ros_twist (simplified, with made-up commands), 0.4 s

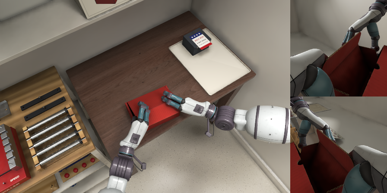R 599 -206 881, 88 25 -42, 20 60 77, 66, tips 21 15 154, 30 101 154, 6 102 155. L 617 -44 880, 81 -42 -42, -8 62 -78, 66, tips 21 -15 153, 30 -101 154, 6 -101 154. Base. Camera 263 86 1754, 42 -20 -89, -51 -86 -5

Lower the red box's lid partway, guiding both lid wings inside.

right_twist: {linear: {x: -0.037, y: -0.060, z: 0.099}, angular: {x: -0.11, y: 0.48, z: 0.01}}
right_gripper: {position: 0.064}
right_thumb: {thumb_x: 0.000, thumb_y: 0.000, thumb_z: 0.000}
right_index: {index_x: 0.000, index_y: 0.001, index_z: 0.003}
right_middle: {middle_x: 0.000, middle_y: 0.000, middle_z: 0.000}
left_twist: {linear: {x: -0.023, y: 0.066, z: 0.101}, angular: {x: 0.20, y: 0.46, z: -0.03}}
left_gripper: {position: 0.065}
left_thumb: {thumb_x: 0.000, thumb_y: 0.000, thumb_z: 0.000}
left_index: {index_x: 0.000, index_y: 0.000, index_z: 0.000}
left_middle: {middle_x: 0.000, middle_y: 0.000, middle_z: 0.000}
cmd_vel: {linear: {x: 0.000, y: 0.000}, angular: {z: 0.000}}
